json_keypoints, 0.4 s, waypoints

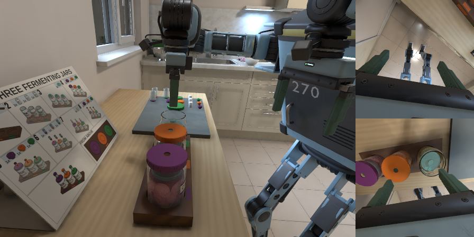R 528 -143 225, 2 1 -100, -35 -94 -1, 103. L 336 107 245, 0 0 -100, 0 -100 0, 110. Base. Camera 725 355 396, -36 -84 -41, -93 37 5
{"right": {"points": [526.5, -143.1, 344.9, 549.6, -84.7, 225.6, 507.0, -200.3, 224.3]}, "left": {"points": [335.7, 107.2, 364.5, 336.0, 41.8, 244.8, 336.3, 171.8, 244.3]}, "base": [0.0, 0.0, 0.000]}

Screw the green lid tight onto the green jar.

{"right": {"points": [475.4, -263.3, 331.1, 471.5, -201.9, 211.0, 481.0, -324.8, 211.1]}, "left": {"points": [335.7, 107.0, 364.2, 335.9, 41.7, 244.4, 336.3, 171.7, 244.0]}}
